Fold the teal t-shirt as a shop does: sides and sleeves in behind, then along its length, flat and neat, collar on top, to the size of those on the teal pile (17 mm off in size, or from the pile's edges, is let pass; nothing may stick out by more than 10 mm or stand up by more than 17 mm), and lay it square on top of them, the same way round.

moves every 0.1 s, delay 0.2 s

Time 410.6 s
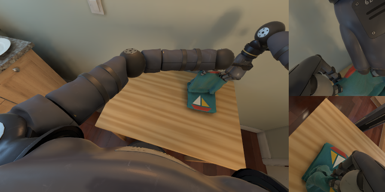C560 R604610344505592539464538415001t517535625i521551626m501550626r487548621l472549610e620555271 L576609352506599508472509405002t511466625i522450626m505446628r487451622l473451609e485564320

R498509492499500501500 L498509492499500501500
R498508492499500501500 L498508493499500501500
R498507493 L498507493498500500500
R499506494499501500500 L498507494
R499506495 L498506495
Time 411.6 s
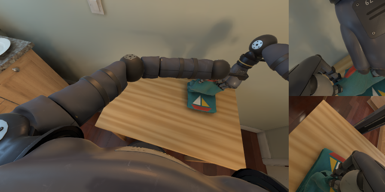C560 R603617336504594535463534414001t517535625i521551626m501550626r487548621l472549610e623557267 L575617345505600504472506404002t511466625i522450626m505447628r487451622l473451609e484568319

hold
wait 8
R500501498499500500500 L499501498
R499503496 L499503497
R499505495499500501500 L499505495
R499506494499500501500 L498506494
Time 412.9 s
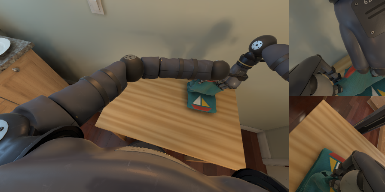C560 R603618336504594534463533413001t517535625i521551626m501550626r487548621l472549610e623557267 L575618344505600504472505404002t511466625i522450626m505447628r487451622l473451609e483569319

R499507493 L498507494500501500500
R498508492498501500500 L498508494
R498509492 L498509492e499502500
R498509492498501501500 L498510491
R498510491 L498510491500501500500
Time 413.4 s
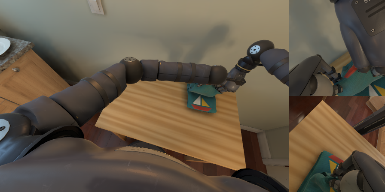C560 R602621332503595532462531413001t517535625i521551626m501550626r487548621l472549610e623559265 L574621341505600504471506405002t511466625i522450626m505447628r487451622l473451609e483571318

R498510491498501501500 L498510491
R498510491 L497510491
R498510491498500500500 L497510491
R498510490498500500500 L498510492
R498510491498501501500 L498510492499501501500
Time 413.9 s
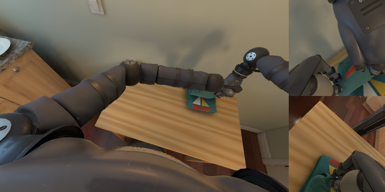C560 R601627328502595530461528412001t517535625i521551626m501550626r487548621l472549610e624561263 L573626336505600504470506405002t511466625i522450626m505447628r487451622l473451609e482574318

R498509492498501501500 L498509492
R498509493 L498509493500501500500
R498508494499500500500 L498508494
R498506494499501500500 L498507494e498508497
R499505495499501501500 L499505495e497509496
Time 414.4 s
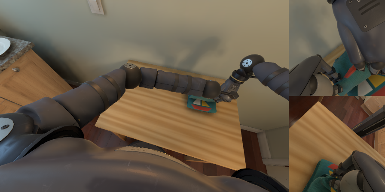C560 R600632323502596526460525412001t517535625i521551626m501550626r487548621l472549610e625563261 L572632332505600504469505405002t511466625i522450626m505447628r487451622l473451609e481577317

R499505496 L499504496e497509496
R500503497499500500500 Le499507497
L499501500
hold
hold
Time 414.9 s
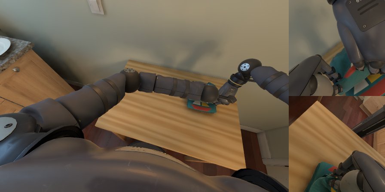C560 R599635321501597525459523412001t517535625i521551626m501550626r487548621l472549610e625564260 L571635330505600504468505405002t511466625i522450626m505447628r487451622l473451609e481581315

hold
hold
L500500500
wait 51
R500501499 L499501498
R499502498 L499502497501500500500
R499504497500499500500 L499504496502499499500
R499504496501499500500 L499504495
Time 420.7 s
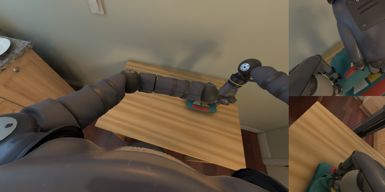C560 R599635320501597525459523412001t517535625i521551626m501550626r487548621l472549610e625564260 L571635330505600504469505405002t511466625i522450626m505447628r487451622l473451609e481582315

R499505496501499500500 L498505494502499499500
R499505495 L498505494503499499500e498509495
R498506494501500500500 L498506494503500499500e498512493
R499506494502500499500 L498506494503500499500e498512493
R499505495502500499500 L498505494504500499500e498511494
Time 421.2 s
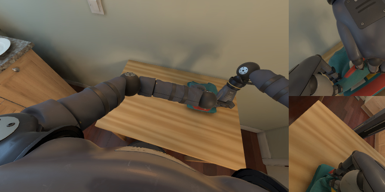C560 R599638318501597526461524411001t517535625i521551626m501550626r487548621l472549610e626565258 L571638327506599509470510405002t511466625i522450626m505447628r487451622l473451609e480585313

R499504495 L499504494504500499500e498511494
R499504496501500500500 L499504496503500499500e498510494
R499503497502500500500 L499503497502500499500e498509494
L499502498
R500500499
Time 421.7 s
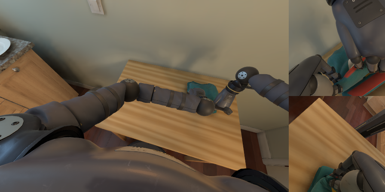C560 R598640316502596529461527412001t517535625i521551626m501550626r487548621l472549610e627565255 L570640325508599515470516406002t511466625i522450626m505446628r487451622l473451609e479590310

hold
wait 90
R500498502 L500498502
R501496503500500499500 L500495503
R501494504 L500494504
R501493504 L501493504
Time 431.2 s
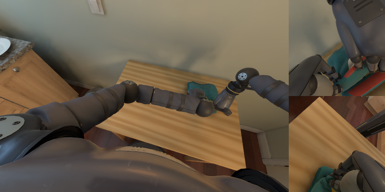C560 R598640316502595530461528412001t517535625i521551626m501550626r487548621l472549610e627565254 L570640324508599515470517406002t511466625i522450626m505446628r487451622l473451609e479592309

R501492505501500500500 L501493505
R501492506 L501492505501499500500
R501492506501499500500 L501492506
R501492506 L501491506
R501491507501500499500 L501491507
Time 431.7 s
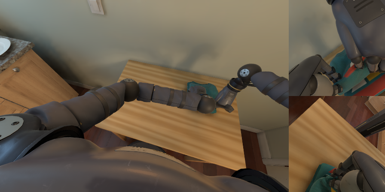C560 R599637318503595531461529413001t517535625i521551626m501550626r487548621l472549610e627564255 L571637327508598515471517406002t511465625i522450626m505446628r487451622l473451609e479590310

R501490507501500499500 L501490507
R502489507 L501490507
R502489508502499500500 L501489507500499500500
R502489508 L501489508
R502489508502500499500 L502489508
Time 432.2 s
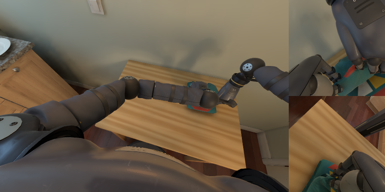C560 R600632322503595532462531413001t517535625i521551626m501550626r487548621l472549610e626563257 L572632330508598516471517406002t511465625i522450626m505446628r487451622l473451609e480588311

R502488509 L502488508
R502488509502500500500 L502487509
R502488509502499500500 L502487509500499500500e502489505
R502487510502499499500 L502487509e502484508
R502486510502499499500e499492506 L502486509501499500500e502481509
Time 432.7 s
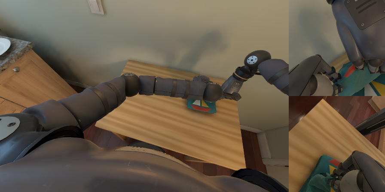C560 R601626327503593536463534414001t517535625i521551626m501550626r487548621l472549610e626561259 L573625335508598516472517406002t511465625i522450626m505446628r487451622l473451609e481584313

R502486510502500499500 L501486510e502485507
R502486511503500499500 L502486510501499499500e502489504
R502486511503499499500 L502486510e502491503
R503485511503499499500 L502485510501500500500e502486505
R503485511 L502485511501500500500e502481507
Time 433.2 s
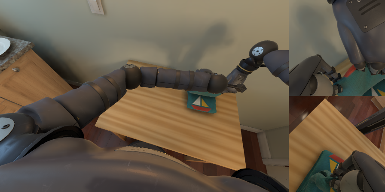C560 R602618332504592539465538415001t517535625i521551626m501550626r487548621l472549610e625558262 L574618340508598517474518405002t511465625i522450626m505446628r487451622l473451609e482576316

R502485512503499500500 L502485512501499500500e503483505
R502486513503499499500 L502485512501499500500e503487503
R503486512503499499500 L502485512501499499500
R503485513503499499500 L502485512501499499500
R503485513 L502485512e503485503
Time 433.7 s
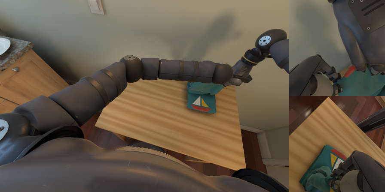C560 R604611339505590544467543416001t517535625i521551626m501550626r487548621l472549610e624555265 L575610346508598518475520405002t511465625i522450626m505446629r487451622l473451609e483569319

R503484513502499499500 L503484513501500500500e502479504
R503483514503499499500 L503483513e501482503
R503483514503499499500 L502483513501501499500
R503484514503499500500 L502484513501502499500
R503485515502499500500 L502485514
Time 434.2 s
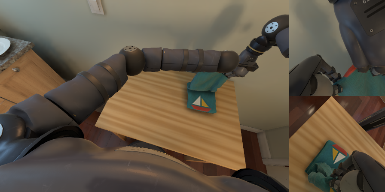C560 R605602346505588548469547417000t517535625i521551626m501550626r487548621l472549610e622552269 L577602353509598520476521405002t511465625i522450626m505446629r487451622l473451609e485561320

R503486515502499499500 L503487514501501499500e501488501
R503488515503500499500 L503488515501502499500e501484502
R504491516503500499500 L503490516501502499500e500487501
R504492517 L503492517501502499500e502492500
R504494519502501500500 L503494519501502499500
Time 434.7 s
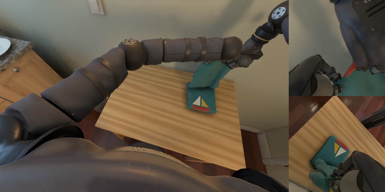C560 R607595354505585552471551419000t517535625i521551626m501550626r487548621l472549610e619549275 L578595361511597521473523407002t511465625i522450626m505446629r487451622l473451609e485555321

R504496520503502500500 L504495521501501499500
R504497519503502500500 L504496519501501499500
R504498515502502501500 L503499515501501499500
R502506510 L502506509
R501513505501500500500 L501514504
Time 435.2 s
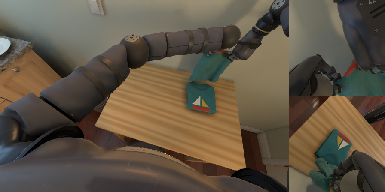C560 R609592364506583555469554422000t517535625i521551626m501550626r487548621l472549610e613547282 L581592371513597522471525408002t511465625i522449626m505446629r487451622l473451609e487552320

R500516498500499499500 L499516498
R499513491499498499500 L498513492500499500500
R497510486498498499500 L496510486499498501500
R496507483498499499500 L496508483
R496506483498499500500 L496506482500498501500
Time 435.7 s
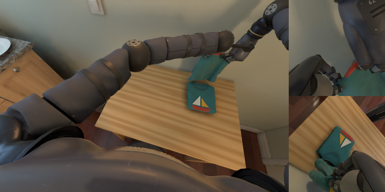C560 R610598366505583555470554421000t517535625i521551626m501550626r487548621l472549610e612550283 L581597372513597522471525408002t511465625i522449626m505446629r487451622l473451609e488556319

R496505484498500501500 L496505484500497501500e498501501
R497504485498500501500 L496504485500496501500e499498501
R497503485498500500500e508499490 L496503485500496501500
R496502485498500500500 L497503485500497501500
R496502486 L497502486500497501500
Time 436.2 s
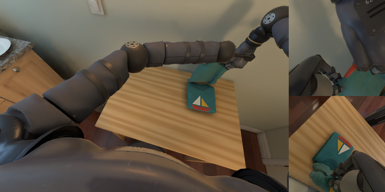C560 R608601357505585552471551419000t517535625i521551626m501550626r487548621l472549610e617552277 L579601364511597522475524406002t511465625i522449626m505446629r487451622l473451609e486557320

R497504487 L496504486
R498503487 L497503487e497509500
R497503488 L497503488
R497503489 L497503489
R497503489 L497504489501500500500
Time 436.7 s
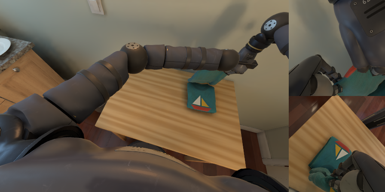C560 R606603350505586551471550418000t517535625i521551626m501550626r487548621l472549610e621553271 L577603356508597523479524405002t511465625i522449626m505446629r487451622l473451609e486559320

R498503489 L497503490
R498503490 L498503490501500500500
R498503491 L498503490
R498503492 L498504491501500500500
R498503493 L498503493
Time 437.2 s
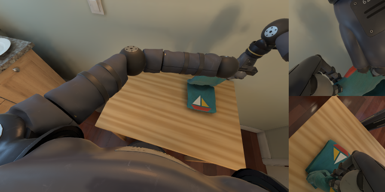C560 R605605344505586551471550418000t517535625i521551626m501550626r487548621l472549610e624554266 L576604351509597524479525406002t511465625i522449626m505446629r487451622l473451609e485561320

R498503493 L498503493501500499500
R499502494 L498502494
R499501496 L498501496501500500500
hold
hold
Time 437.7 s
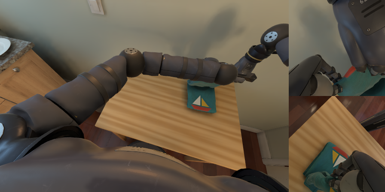C560 R604606340505586551471550418000t517535625i521551626m501550626r487548621l472549610e625554263 L575606347510596525479527406002t511465625i522449626m505446629r487451622l473451609e484563320

hold
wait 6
L500500500
hold
hold
hold
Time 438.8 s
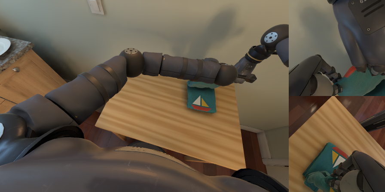C560 R604606340505586551471550418000t517535625i521551626m501550626r487548621l472549610e625554263 L575606346509596526479527406002t511465625i522449626m505446629r487451622l473451609e484563320

R500500500499500500500
hold
R499501498 L499501498
R499502495501500501500 L498503495501500499500
R499504492 L498505492502500499500
R498505491501499500500 L497506491502500499500
R498507490502499500500 L497506489502500499500
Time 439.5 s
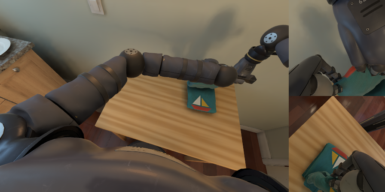C560 R603607339504586550471549418000t517535625i521551626m501550626r487548621l472549610e626555262 L575607345510596527479528406002t511465625i522449626m505446629r487451622l473451609e484564320

R498508489 L497507489502500498500
R497508488502500501500 L497509488503500498500e497515497
R497509488 L497510488504500498500e496523494
R497511487502499501500 L497511487504501498500e496525493
R497511487502499501500 L496511487503501498500e496520494
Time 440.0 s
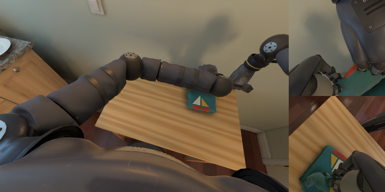C560 R602611334503585553471551419000t517535625i521551626m502550626r487548621l472549610e628556256 L574610340512594531480533408002t511465625i522449626m505446629r487451622l473451609e483568319

R497513487502499501500 L496513487504500498500e497519493
R498513487503499500500 L497514487504500498500e497522491
R497514487503499500500 L497515486504501498500e496525489
R497514487503499501500 L496515487505501498500e495525488
R497515488503499501500 L496515488505501498500e495524487
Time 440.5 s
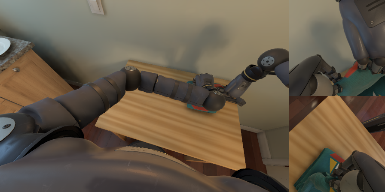C560 R601617327502583556472554421000t517535625i521551626m502550626r487548621l472549610e630557248 L572617333516591537480540410002t511465625i522449626m505446629r487451622l473451609e481580315

R498516489503500501500 L497516488505500497500e494524486
R498515489503500501500 L497515489504500497500e494524485
R498514489503499500500 L497515489504501498500e493523485
R498514490503499500500 L497514490505502498500e493521485
R497514491503499500500 L497514491505502499500e493519485
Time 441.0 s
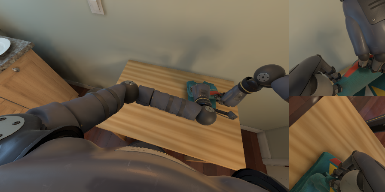C560 R599625321500579561472558424000t517535625i521551626m502550626r487548621l472549610e632558241 L571625327520587544481548414002t511465625i522449626m505446629r487451622l473451609e478593308

R498513491503499500500 L497513492504502499500e494516487
R499511492503499501500 L498512492504502499500e494513490
R499510493503499501500 L498511493503502499500e495511492
R499509494503500500500 L498510494503502499500e495510492
R499508495502500500500 L498509495503502500500e495509492
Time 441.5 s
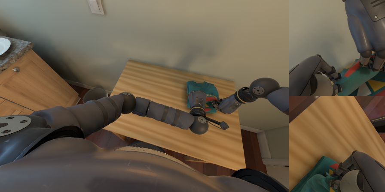C560 R599632316498576565473562427000t517535625i521551626m502550626r487548621l472549610e633559236 L570632323524583550479555419002t511465625i522449626m505446629r487451622l473451609e475603301

R499507496 L499507496502502500500e496508492
R499504498501499500500 L499504498501501500500
hold
R500500500
hold
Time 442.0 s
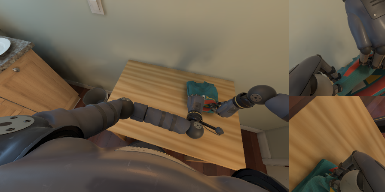C560 R598636314498573568473565429000t517535625i521551626m502550626r487548621l472549610e633559233 L569636320526581553477558422002t511464625i522449626m505445629r487451622l473451609e473607297

R500500499 L500500499
R500501498500501500500 L500501499501501499500
R499502497500502500500 L499502498501502499500e495506496
R499504495501503500500 L498504497501503499500e492508494
R498505494 L499505496502504499500e492508494
R498505493501502501500 L499506497503504498500e492507494
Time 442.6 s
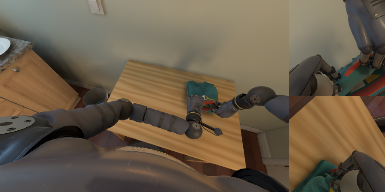C560 R598637313499573568472565429000t517535625i521551626m502550626r487548621l472549610e633559233 L569637320527580553476559423002t511464625i522449626m505445629r487451622l473451609e472608296

R499506493501503501500 L499507496502503498500e492507494
R499507493 L499507496502503499500e494507494
R499508493501502500500 L499508496503503499500e494507493
R499507495 L499507497e495507492
R499506495501501501500 L499507497502502499500e496506492
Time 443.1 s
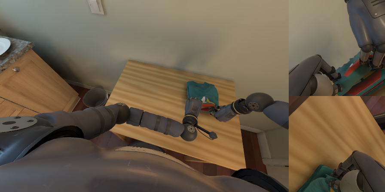C560 R597640310501572569469566432000t517535625i521551626m502549626r487547621l472549610e633558230 L569640318532577554473563427002t511464625i522448626m505445629r487451622l473451609e468612293

R499505496 L500505498e496506492
R500504497501500500500 L500504498e497505492
R500503498501500500500 L500503499501500500500
R500501499
hold
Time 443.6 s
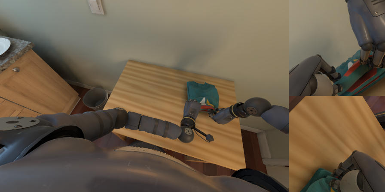C560 R597643308501571571468567433000t517535625i521551626m502549626r487547621l472549610e633559228 L569643317534576556472565429002t511464625i522448626m505445629r487451622l473451609e466615289

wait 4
R500500499t503541478i497475487l500501500 L499500499t509459478i496525487m500519489r500501499l499499500
Rt501527488i499488494m502496496r500505500l500505500 L499500498t506473488i498512494m499508494r500495500l499494501
R499500498t498503498i500506499m502511499r499513501l499514501 L499500497t504497498i499494499m499494496r500487500l498485501
R499500497t497489500i499517500m501518500r499520501l499520500 L499499497t504512500i499484500m499487498r500484500l500480500
R499499496t497486500i498519500m501515499r500515500l500514500 L499499497t504514501i498482500m500486498r501487499l501486499
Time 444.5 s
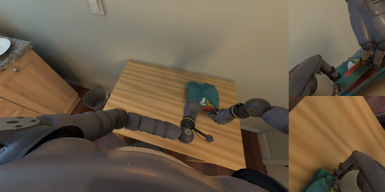C560 R597644307501571571467567434000t517535625i521551626m502550626r487548621l472549610e633559228 L569643316534575556472565430003t511464625i522448626m505445629r487450622l472450609e466615288

R499499496t499487500i499513499m502511499r501509499 L499499497t502514501i499487499m500491499r501491499
R499499496t500495500i500503499m501504500l501504499 L499499496t500505500i500497499m500498499l501497499
R499499496t500499500 L499499495t499500500l500498500
R499499496t500501500r500501500 L499499495i500502500
R499499495m500499500 L499499495
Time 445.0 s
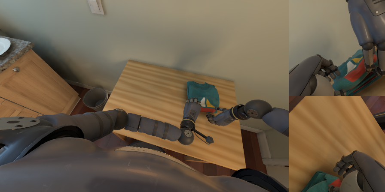C560 R597643306501571571467567434032t515523624i521571625m504570624r487568621l472569610e633558227 L568643315534575556472565430033t516477625i521429625m504429625r488431621l472430609e466616288

R498499495 L499499495
R498498495 L498499495e497504493
R498497494 L498498494499500500500
R499497492499500500500 L497497493498500500500
R499495490498500500500 L497494492498500501500
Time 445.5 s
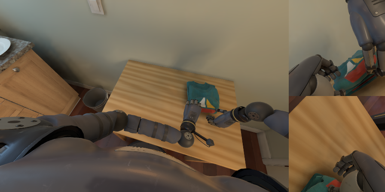C560 R596643303501571571468567434031t515524624i521570625m504570625r488570621l472572609e633557225 L568643312534575556472565430030t515476625i521431625m504430625r488430621l472428609e465617286

R499493490498500501500 L496493492498500501500
R500492492 L497492493498500501500
R501492495498501500500 L497492495498501501500
R502490498495506500500 L497491499497502502500
R503488502492511501500 L496489503497503504500
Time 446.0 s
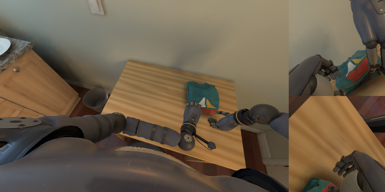C560 R596640298501572569467566432031t515524624i521570625m504570625r488570621l472572609e633554221 L566640308533578553471562428030t515476625i521431625m504430625r488430621l472428609e464618284

R505487505490513501500 L496487505497504504500
R507485507489514501500 L496485506497505504500
R509483508490514500500 L495483507497505504500
R509482509490513500500 L495482509497505505500e495492518
R510483509490514500500 L495483509496505505500e497488523
